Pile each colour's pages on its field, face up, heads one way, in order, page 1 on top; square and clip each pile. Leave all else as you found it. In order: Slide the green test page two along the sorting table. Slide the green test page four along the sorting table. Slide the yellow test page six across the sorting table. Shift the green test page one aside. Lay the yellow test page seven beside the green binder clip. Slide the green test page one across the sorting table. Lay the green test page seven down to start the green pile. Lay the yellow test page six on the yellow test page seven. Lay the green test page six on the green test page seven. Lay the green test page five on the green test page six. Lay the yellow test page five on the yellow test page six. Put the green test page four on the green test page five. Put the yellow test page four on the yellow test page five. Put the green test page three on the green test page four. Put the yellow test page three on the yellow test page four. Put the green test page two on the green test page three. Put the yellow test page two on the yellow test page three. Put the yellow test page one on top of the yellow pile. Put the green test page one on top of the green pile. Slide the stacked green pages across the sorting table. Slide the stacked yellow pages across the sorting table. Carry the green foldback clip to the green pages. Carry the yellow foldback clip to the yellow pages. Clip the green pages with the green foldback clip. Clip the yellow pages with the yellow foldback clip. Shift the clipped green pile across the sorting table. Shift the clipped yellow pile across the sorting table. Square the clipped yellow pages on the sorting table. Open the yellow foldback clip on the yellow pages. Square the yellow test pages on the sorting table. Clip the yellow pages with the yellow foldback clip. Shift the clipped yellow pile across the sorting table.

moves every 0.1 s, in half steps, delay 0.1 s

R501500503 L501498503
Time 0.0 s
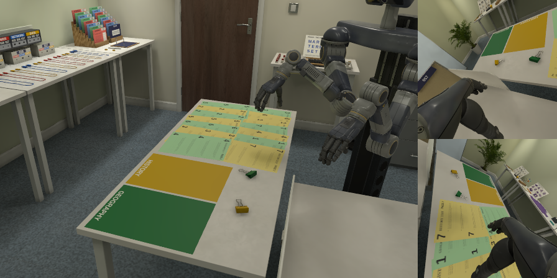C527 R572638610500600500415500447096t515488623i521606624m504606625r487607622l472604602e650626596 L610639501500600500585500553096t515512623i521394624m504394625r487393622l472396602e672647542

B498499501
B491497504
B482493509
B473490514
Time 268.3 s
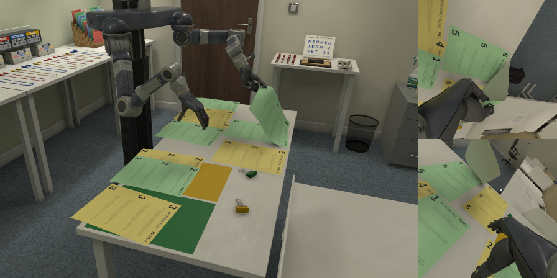C527 R484649584486599503597514480096t515488623i521606624m504607625r488607622l472604602e410643609 L565624632570516430512401488000t515461625i517447626m507455563r490457556l478458551e537584736

L453558558507500505500
R505500504 L456562555506500507500
R536504522500502500500 L459564552506500507500e489522535
R571506542500504500500 L461568548507500505500
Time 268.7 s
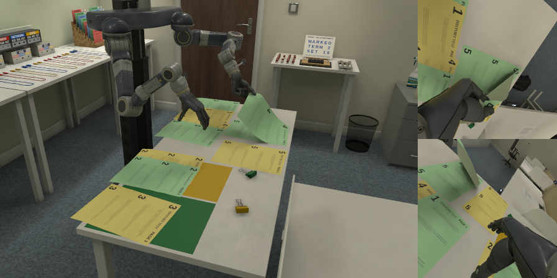C527 R486649585486599503597514479096t515488623i521606624m504607625r488607622l472604602e411642609 L555638644569523431516403484000t515461625i517447626m507455563r490457556l478458551e535591746

R587508551500506500500 L464570543507500505500
R588510552500506500500 L468570538508500508500
R587510551499506497500 L471568535509498509500
R587508551499506497500 L474566530508500508500
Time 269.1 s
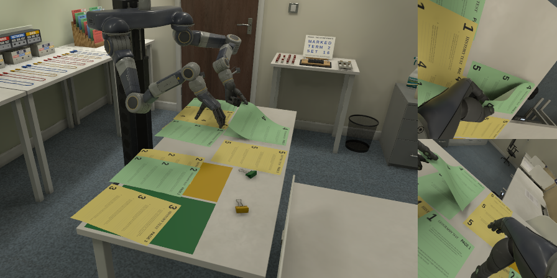C527 R505652596486599503596515475096t515488623i521606624m504607625r488607622l472604602e421639610 L547654653567530432521404479000t515461625i517447626m507455563r490457556l478458551e532597752

R586508553 L477564527508500508500
R586508553501504498500 L481560524508500508500
R585510551501506498500 L486550518507500505500
R585510551501506498500 L491540511
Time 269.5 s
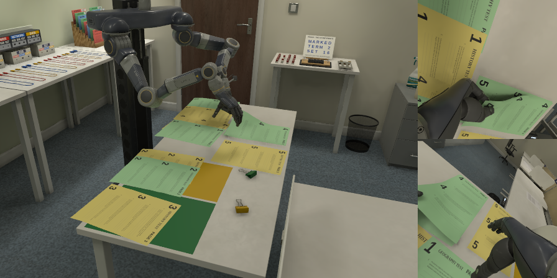C527 R525654608486599504595514472096t515488623i521606624m504607625r488607622l472604602e434632614 L543668659566537434526407474000t515461625i517447626m507455563r490457556l478458551e530603754

R585508551498506499500 L490534509501500503500
R580506546499506497500 L491532509501500503500
R549504528 L493520506
R512500507
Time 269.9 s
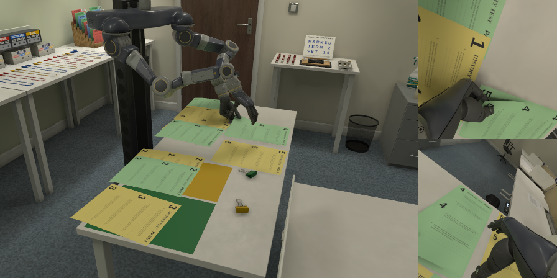C527 R543656618487599504594514468096t515488623i521606624m504607625r488607622l472604602e448622621 L541676661565539435527408473000t515461625i517447626m507455563r490457556l478458551e528607755

hold
R495498498 L496496498
R496500500500500500500
R497500501
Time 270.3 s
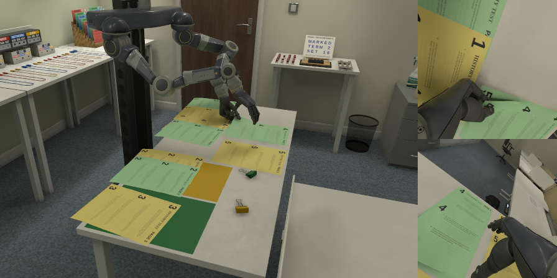C527 R544656618487599504594513468096t515488623i521606624m504607625r488607622l472604602e449621622 L541676661565539435527408473000t515461625i517447626m507455563r490457556l478458551e528607755

hold
hold
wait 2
L496498505
L493498510500502500500
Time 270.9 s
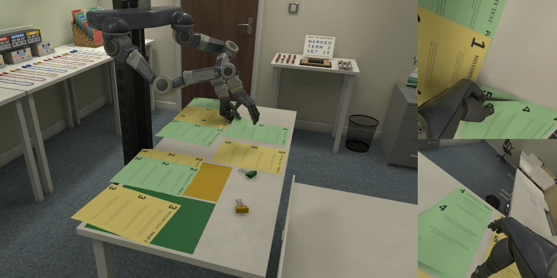C527 R544656618487599504594514468096t515488623i521606624m504607625r488607622l472604602e449621622 L541676661565539435527408473000t515461625i517447626m507455563r490457556l478458551e528607755

L494498508
hold
hold
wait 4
L494500504
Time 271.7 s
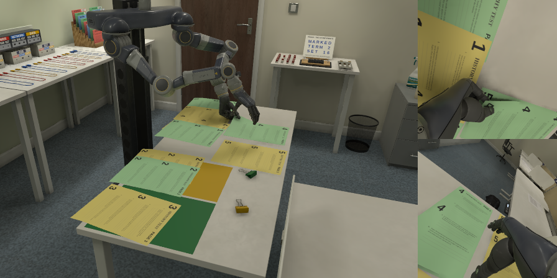C527 R544656618487599504594514468096t515488623i521606624m504607625r488607622l472604602e449621622 L541676663564539434527408472000t515461625i517447626m507455563r490457556l478458551e528607756

L493500506
L494498504500498500500
hold
hold
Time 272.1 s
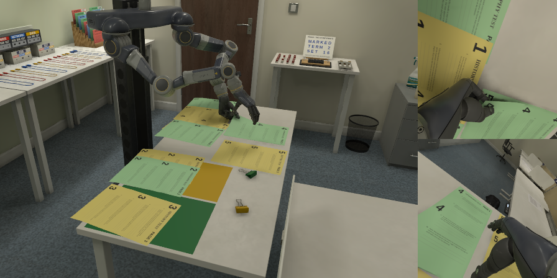C527 R544656618487599504594514468096t515488623i521606624m504607625r488607622l472604602e449621622 L540676663565539435528408473000t515461625i517447626m507455563r490457556l478458551e527607757

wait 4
Lt501490497i501510497m500500501r500500501l500500501
Lt500498498i499501499m500501505r500502503l501501503
Lt500506499i498492500m500501509r500503507l501502507
Lt500509499i498487500m500499508r500502508l500502505
Lt500509500i499486499m500500506l500501503
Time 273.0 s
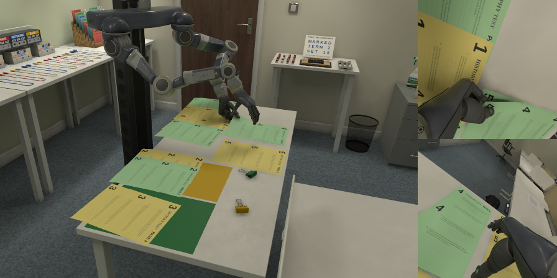C527 R544656618487599504594514468096t515488623i521606624m504607625r488607622l472604602e449621622 L540676663565539435528408473000t515463625i516448626m507456567r490459559l479460554e527607757

Lt500506500i499492499m500500503l500500502
Lt500502500m499500503r500500502
R498498499 Lm499500504
L497500501i499495501l501500501
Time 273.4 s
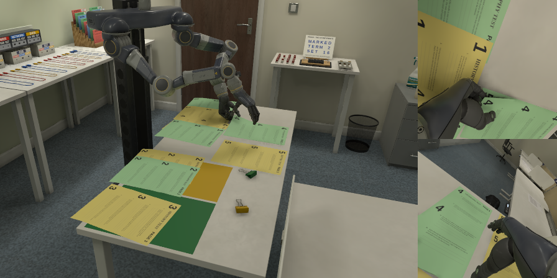C527 R543656618487599504594514468096t515488623i521606624m504607625r488607622l472604602e449621622 L540676663565539435528408473008t515471624i516439624m506457573r490460566l478461558e527607757

L497498501i499494502l501500501
L498496499m500499502
L498496499i499495501
L498494499m500499499
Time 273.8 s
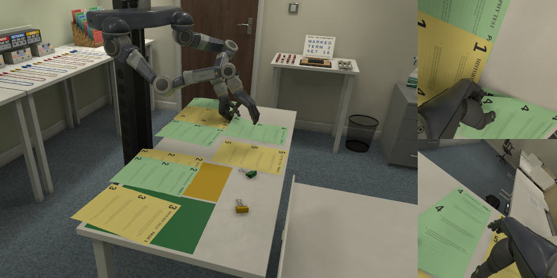C527 R544656618487599504594514468096t515488623i521606624m504607625r488607622l472604602e450621622 L540675663565539435528408473010t515471624i515435626m506457576r490460566l479461559e528606756

L498492499m500500498
hold
L498496499i500501500
L492494508504500502500i500502500
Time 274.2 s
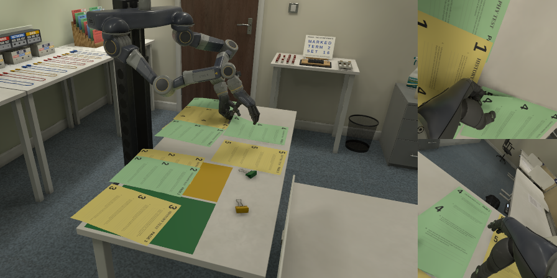C527 R544656618487599504594514468096t515488623i521606624m504607625r488607622l472604602e450621622 L540674663565539435528408473012t515471624i515433626m506456575r490460566l479461559e528606756

L481490522508500506500i500502500
L474490530511500509500
L473490532512500512500
L472480534510500511500
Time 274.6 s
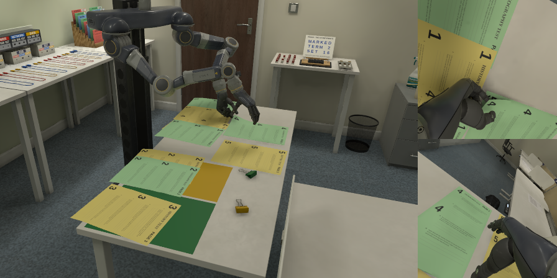C527 R544656618487599504594514468096t515488623i521606624m504607625r488607622l472604602e449621622 L536673668562547437533412467010t515471624i515435626m506457574r490460566l479461559e528602758

L472464534506500507500e495474526
L472450534
L470440533
L476452524
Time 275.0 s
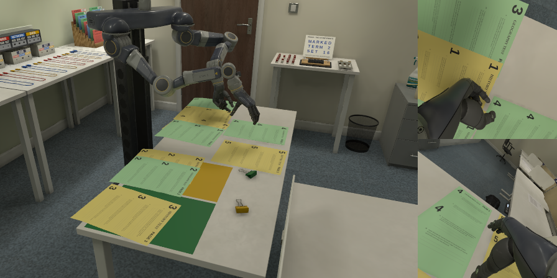C527 R544656618487599504594514468096t515488623i521606624m504607625r488607622l472604602e449621622 L530665676560552439537414463010t515471624i515435626m506457574r490460566l479461559e527596763

L488478512
hold
hold
hold
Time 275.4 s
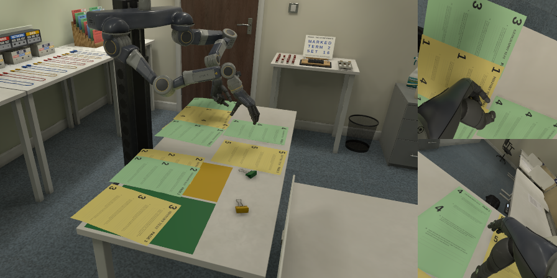C527 R544656618487599504594514468096t515488623i521606624m504607625r488607622l472604602e450621622 L528660678560552439537414463010t515471624i515435626m506457574r490460566l479461559e526592766

B497499500
B490494500
B480487500
L491494500501500498500 B470480501
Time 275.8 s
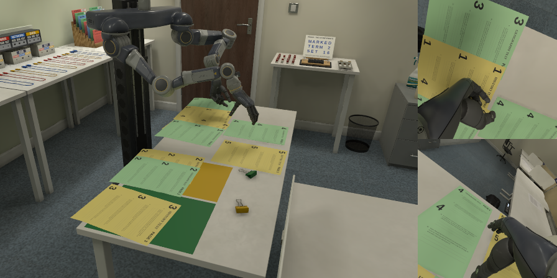C527 R541657619487599504594514468096t515488623i521606624m504607625r488607622l472604602e447621622 L526661679560552439537415463010t515471624i515435626m506457574r490460566l479461559e524592767

B461474501
B454470500
B450468500
B449467501
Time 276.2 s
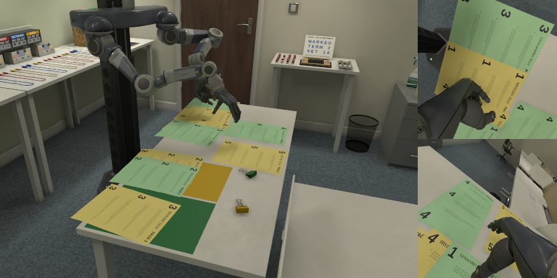C527 R519656622487599504594514468096t515488623i521606624m504607625r488607622l472604602e428622625 L503660682560552439536414463010t515471624i515435626m506457574r490460566l479461559e505592770

B449466501
B451468501
B456471501
B463476501
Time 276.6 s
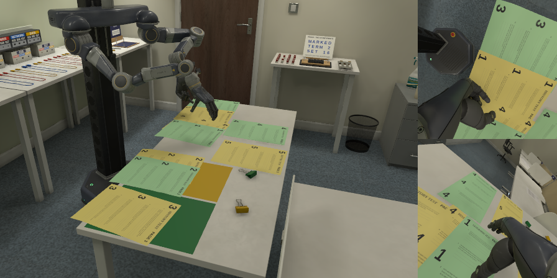C527 R492656627487599504594514468096t515488623i521606624m504607625r488607622l472604602e402621629 L477660686561552440536414463010t515471624i515435626m506457574r490460566l479461559e478592774

B472482500
B482488500
B492494500
hold
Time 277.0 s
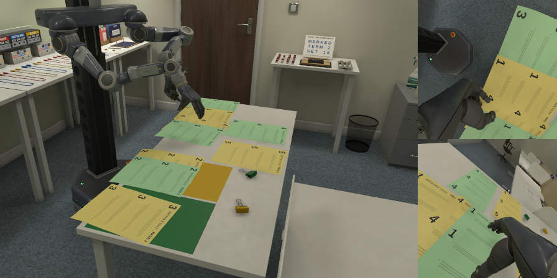C527 R479656629487599504594513468096t515488623i521606624m504607625r488607622l472604602e386621632 L463660688561551440536414463010t515471624i515435626m506457574r490460566l479461559e463592776

hold
hold
hold
hold
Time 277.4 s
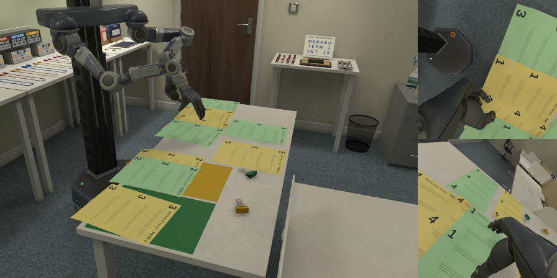C527 R480656629487599504594514468096t515488623i521606624m504607625r488607622l472604602e386621632 L465660688561552440537414463010t515471624i515435626m506457574r490460566l479461559e462592776

hold
L498500499
hold
hold
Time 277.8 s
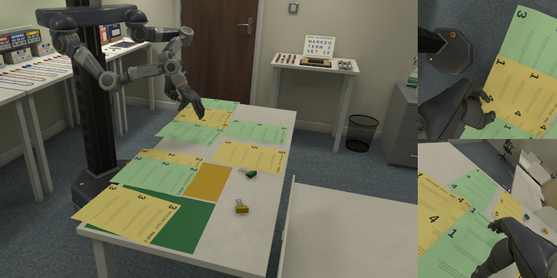C527 R480656629487599504594514468096t515488623i521606624m504607625r488607622l472604602e386621632 L464660688561552440536414463010t515471624i515435626m506457574r490460566l479461559e462592776

R491506496498486499500 L473508473499504497500t500502500i500499500
R486512492496470498500 L448518444495510496500t500510500i500491500
R486518487496466498500 L442520433493512495500
R486518487497466501500 L442520433495510496500t500507500
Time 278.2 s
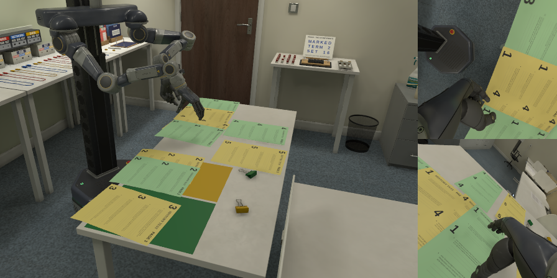C527 R478658627487599501598513482096t515488623i521606624m504607625r488607622l472604602e384623630 L457663680559549436533413464018t515476625i515431626m506457574r490460566l479461559e465597769

R485516489497466501500 L443522436495510496500
R484514491496466498500 L445522441495510496500
R484516491496466498500 L458532451495510496500
R485516489496466500500 L473542462496508498500
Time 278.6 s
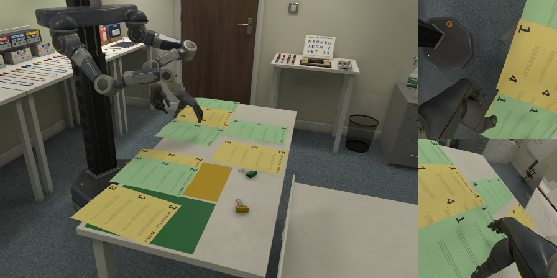C527 R476662625488599495599513508096t515488623i521606624m504607625r488607622l472604602e381625628 L445668666555545430527411464024t515481625i515426626m506457574r490460566l479461559e468607750

R487516490496466500500 L493554477498504499500e488534484
R486514492498470499500 L505560489
R489508495498482499500 L505538498
L500510500
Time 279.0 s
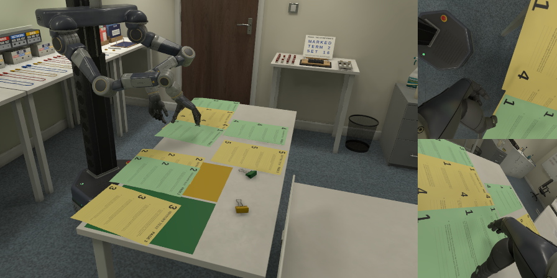C527 R473666622489599489594513530096t515488623i521606624m504607625r488607622l472604602e380625626 L445680661554544428526410465025t515481625i515426626m506457574r490460566l479461559e465615745

R497498501
hold
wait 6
R496498500
hold
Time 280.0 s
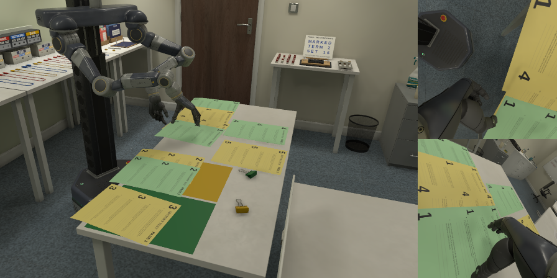C527 R473666622489599489594514531096t515488623i521606624m504607625r488607622l472604602e380626626 L445680661554544428526410465025t515481625i515426626m506457574r490460566l479461559e465615745

hold
hold
R497532501 L518500493
R497562501502500501500 L536500488
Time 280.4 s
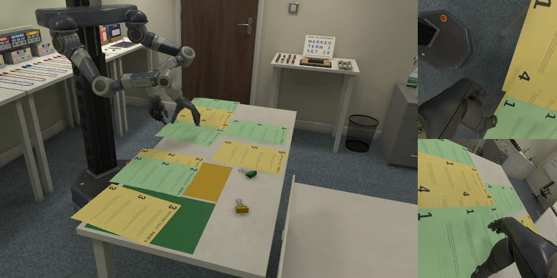C527 R473666622490599489594513531096t515488623i521606624m504607625r488607622l472604602e379626626 L445680661553544428526410465025t515481625i515426626m506457574r490460566l479461559e465615745

R497558501 L544500484
R498534499 L541498486
R497514501 L531486490
R497502501 L518472493
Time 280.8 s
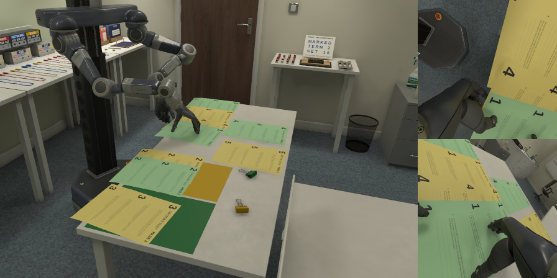C527 R473677622489599490594514531096t515488623i521606624m504606625r488607622l472604602e379628628 L455680658554544428526410465025t515481625i515426626m506457574r490460566l479461559e467611746

L512462497
Rm500500501 L509458504
L516470523
L525486542
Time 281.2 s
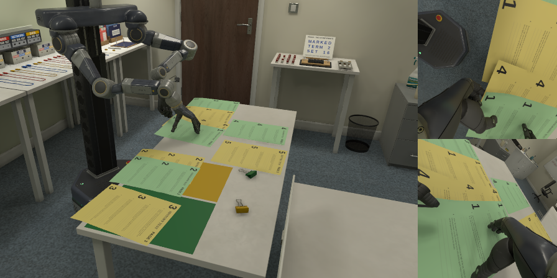C527 R473677622490599490594513531096t515488623i521606624m504606625r488607622l472604602e379628628 L458672658553544428526410465025t515481625i515426626m506457574r490460566l479461559e469606747

R496502500499500502500 L531496553
Rm499500500 L534498557
L535498555
L530498551
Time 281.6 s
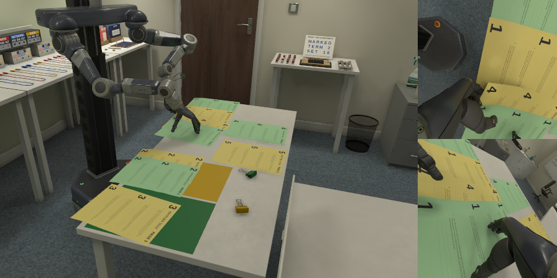C527 R473677622490599489594513531096t515488623i521606624m504606625r488607622l472604602e378628628 L465671670554544428526410465025t515481625i515426626m506457574r490460566l479461559e468600760

L517500531
Le497496512
hold
L498498499500500500500
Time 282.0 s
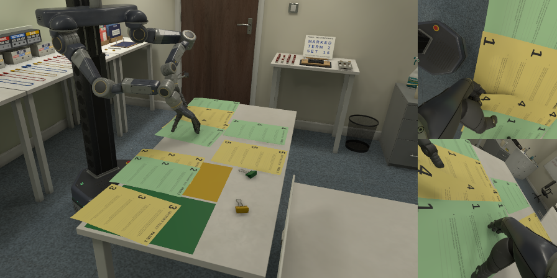C527 R473677622490599489594513531096t515488623i521606624m503606625r488607622l472604602e378628628 L469671676553544428526410465025t515481625i515426626m506457574r490460566l479461559e465596768

hold
L498498499
Rm501500501 L498500499t500494500i500507500
L496504500
L495506502t500494500i500507500
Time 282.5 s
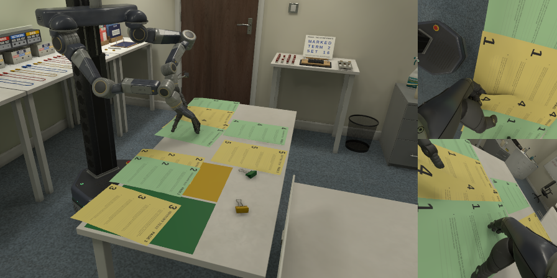C527 R473677622490599489594513531096t515488623i521606624m504606625r488607622l472604602e378628628 L469671676553544427526410465021t515478625i515429626m506457574r490460566l479461559e465596768

L494508504t500495500i500508500
R493496495 L494508504t500495500i500507500
R486482483 L497506503t500495500i501508499
R478474466m500499499 L497506503t500495500i501508500
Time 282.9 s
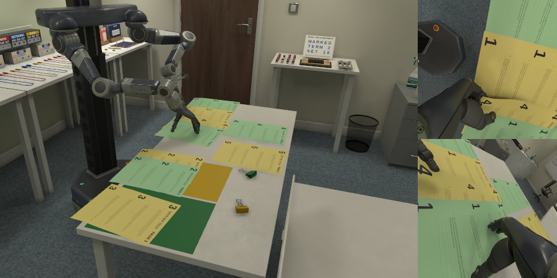C527 R472677622489599489594514531096t515488623i521606624m504607626r488607622l472604602e378628628 L468673676553544427526410465009t515472625i515438626m506457574r490460566l479461559e465597769

R466484443 L494508504t500495500i501507500
R462502437 L492508503t500495500i501506500
R474518460 L494506504t500495500i501507499
R489520484 L497506503t500495500i501506499
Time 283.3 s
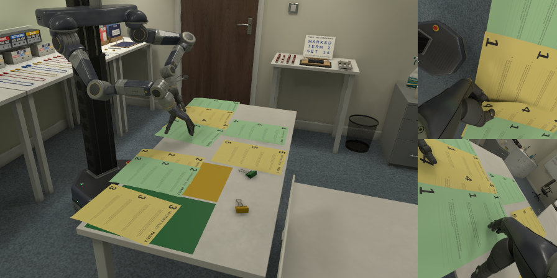C527 R466675610489599489594514531096t515488623i521606624m504606625r488607622l472604602e374629624 L467675677553544427526410465000t515466625i517446626m506457574r490460566l479461559e464599769

R496512498 Lt499495500i500506499
L497500501t499495500
Rm500501500 Lt500493500
Li500502499
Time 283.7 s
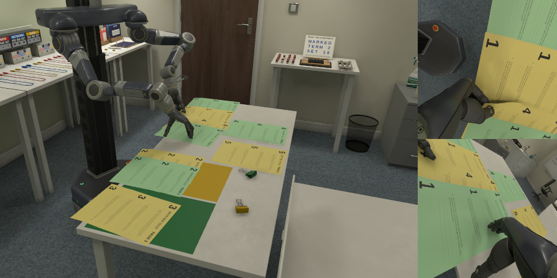C527 R466677609489599489594514531096t515488623i521606624m504605625r488607622l472604602e373630623 L467676677553544428526410465000t515463626i517449625m506457574r490460566l479461559e464599769

Rm500501501 Lt501491497i501507498m500500499r500500499
Lt501487495i502512496m500500497r500500497l500500497
Lt501487495
Rm500502500 Lm500500497r500500497
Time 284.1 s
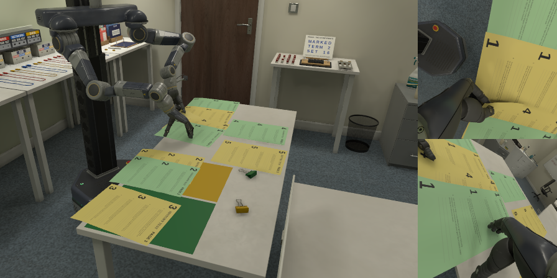C527 R466677609489599489594514531096t515488623i521606624m504605626r488607622l472604602e373630623 L467676677553544428526410465000t515463626i517449625m506457572r490460565l479460558e464599769

Lm500500497r500500497l501499498
Lm500500497l501499498
Rm500502500 L497492501m500500497r500500497l501499498
L500474504m500500497r500500497l500500498
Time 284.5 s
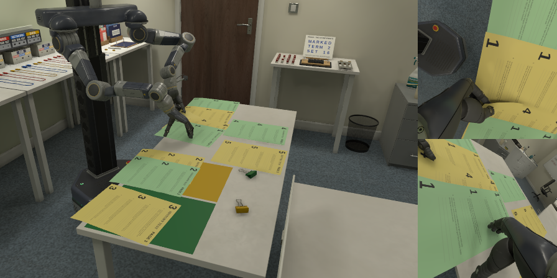C527 R466677609489599489594513531096t515488623i521606624m504606626r488607622l472604602e373630623 L467676677553544428526410465000t515463626i517450625m506457569r490460561l479460555e464599769

Rm500502500 L505454509m500500497l500500498e501468513
L513432510497500497500m500500497r500499497l500500498
L519418511493502495500m500500497l500499498
L521412512492502494500m500499498
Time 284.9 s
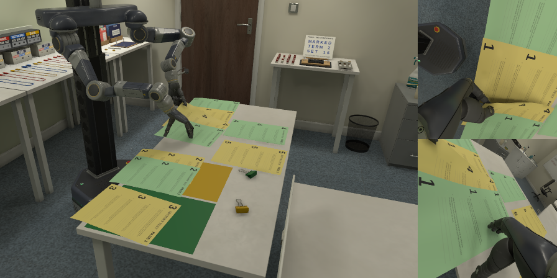C527 R466677609489599489594513531096t515488623i521606624m504606626r488607622l472604602e373630623 L469664679554542427525409466000t515463626i517450625m506456565r490459558l479459552e464592773

L521410512492500494500r500499499
L523410508492500494500m500499499
L527408503491498491500r499499499
L528406495491494491500r499499499
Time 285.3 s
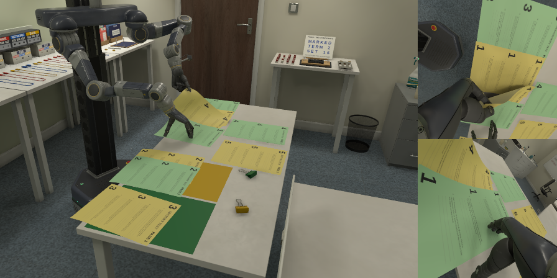C527 R466677609489599489594513531096t515488623i521606624m504606626r488607622l472604602e373630623 L475644681555535424521406472000t515463626i517450625m506455563r490458557l478459551e460576780

Rm500502499 L530406491491492491500e483456510
L531406490489490491500r500499499e486488516
R495488496 L532406488489490491500e492498514
R493456490m500501500 L533406489491490491500e499506502
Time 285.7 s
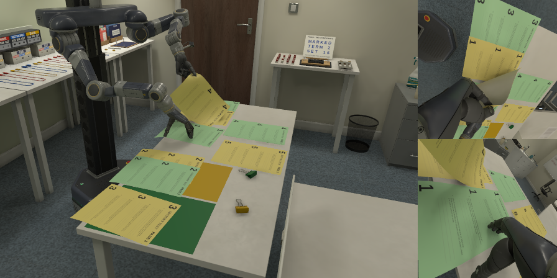C527 R465677609489599489594514531096t515488623i521606624m504608625r488607622l472604602e373630623 L482622680562526426516403480000t515463626i517450625m506455563r490457556l478458551e456566783

R483432484500502500500m500499501 L532408486491490491500e505508498
R465432480500510500500 L531416479489490491500e517522486
R447446477502518501500 L534430467491492491500e527516468
R431460474504524500500m500499500 L542450451494496493500e533500449
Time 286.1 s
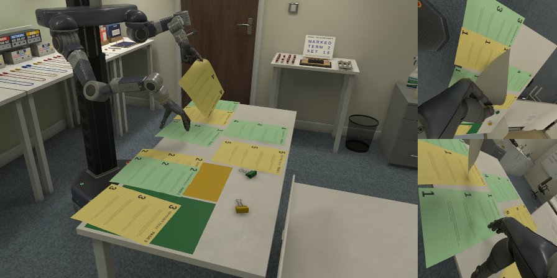C527 R460664606488599490595514526096t515488623i521606624m504607625r488607622l472604602e371629620 L491603676568516429512401488000t515463626i517450625m506455563r490457556l478458551e457568783

R421466472504528500500 L548468436495500496500e538508438
R417468470504530502500e449528491 L551486424497502497500e540516428
R416470472505530502500e453522492 L552496418497502497500e537512420
R416470472505530502500 L551498415497502497500e533508416
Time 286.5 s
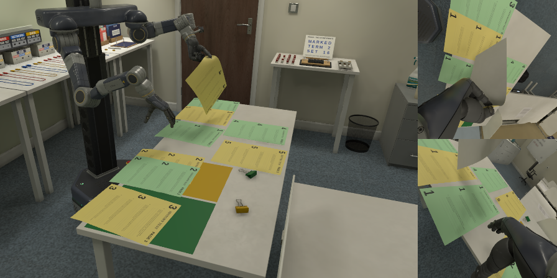C527 R443657599487599496599513505096t515488623i521606624m504606625r488607622l472604602e360636618 L502597661569513428509401491000t515463626i517450625m506455563r490457556l478458551e465570770

R414468473504530502500 L551498415497502497500e526506415
R414468471504530502500 L551500415497504497500e521510418
R429474477504524502500 L547500414e516510415
R464486488502512501500 L541500411499502497500e510508408
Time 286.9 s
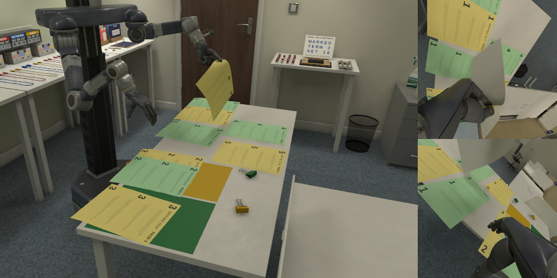C527 R425650593487599502598513483096t515488623i521606624m504606625r488607622l472604602e350641619 L514597641567510427507401493000t515463626i517450625m506455563r490457556l478458551e471571752

R490498498 L530498408499502497500e504510401
L518498405e496506400
L509500401e487500396
L501498400
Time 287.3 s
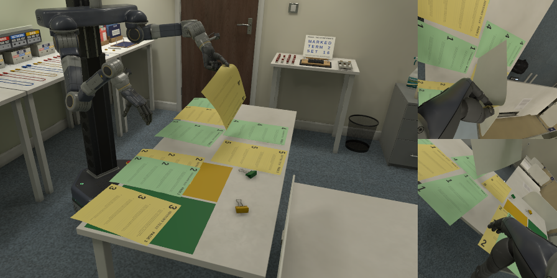C527 R423649592487599503597514480096t515488623i521606624m504606625r488607622l472604602e349642619 L521597620567510426507400493000t515463626i517450625m506455563r490457556l478458551e472573731

R497498501 L496496415
L495498456
hold
hold
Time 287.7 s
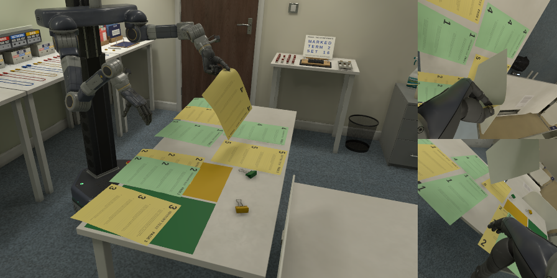C527 R422649592487599503597514480096t515488623i521606624m504606625r488607622l472604602e349642619 L520597605567509426506400493000t515463626i517450625m506455563r490457556l478458551e468573713

hold
L499500502
hold
R500500500
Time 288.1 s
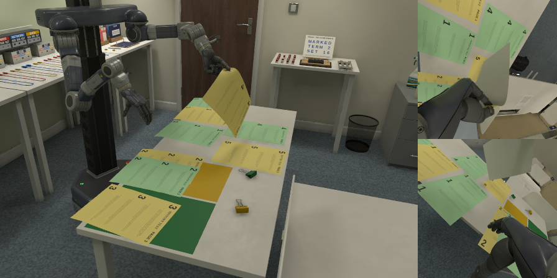C527 R422649592486599503597514480096t515488623i521606624m504606625r488607622l472604602e349642619 L521597606567509426506400493000t515463626i517450625m506455563r490457556l478458551e468573713

hold
hold
hold
B501500500
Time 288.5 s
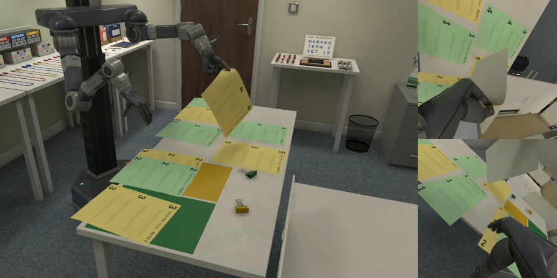C527 R423649592486599503597514480096t515488623i521606624m504606625r488607622l472604602e349642619 L521597606567509426506400493000t515463626i517450625m506455563r490457556l478458551e468573713

B506499500
B514497500
B522495500
B529493500
